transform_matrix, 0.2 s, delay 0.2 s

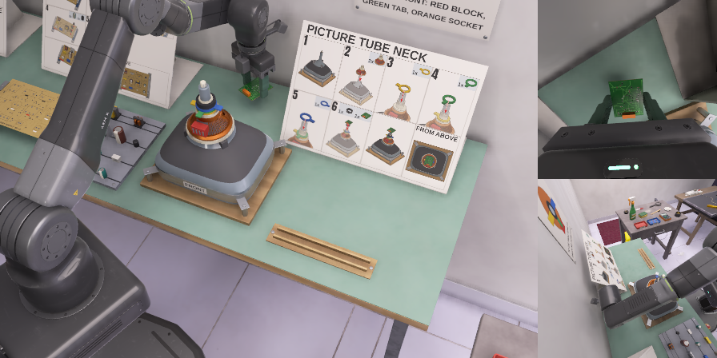R 722 137 818, 0 0 -100, -5 -100 0, 55. Base. Camera -37 -731 1878, 42 46 -78, 71 -71 -4
matrix: 0.998 -0.055 0.004 0.722 -0.055 -0.998 0.001 0.137 0.004 -0.001 -1.000 0.818; gripper: 0.055
base: 0.000 0.000 0.000

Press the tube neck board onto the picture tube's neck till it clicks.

matrix: 0.998 0.068 -0.001 0.677 0.068 -0.998 0.005 0.119 -0.001 -0.005 -1.000 0.914; gripper: 0.045
